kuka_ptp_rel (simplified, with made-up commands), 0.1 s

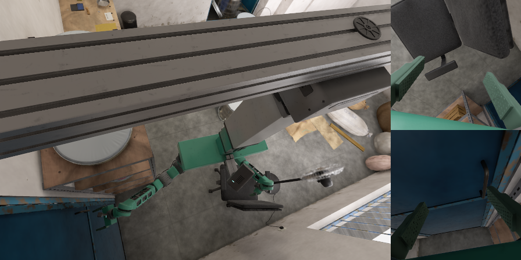R joints 64 9 55 67 135 94 -13, 231 -878 1277, 7 -81 -58, -100 -9 0, 104. L joints 20 -48 80 87 125 146 -42, 353 351 1072, 12 -2 -99, 57 -81 9, 104. Torso joints 411. Base. Camera 210 -472 2673, -30 26 -92, 26 95 18

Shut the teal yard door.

END
